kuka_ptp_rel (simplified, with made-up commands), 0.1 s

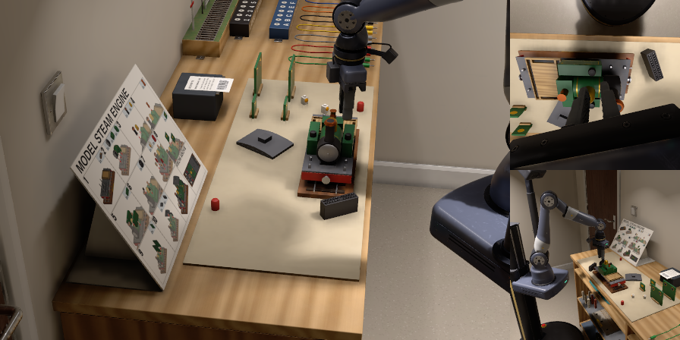R joints -33 22 94 0 63 146, 393 220 1023, 1 1 -100, -92 39 0, 19. Torso joints 517. Base. Camera -872 1251 1904, 71 -45 -54, -53 -85 0

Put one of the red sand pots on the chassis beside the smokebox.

PTP_REL {A1 -1.58, A2 0.85, A3 -3.59, A4 0.69, A5 2.34, A6 -5.17}
GRIP(21.2)
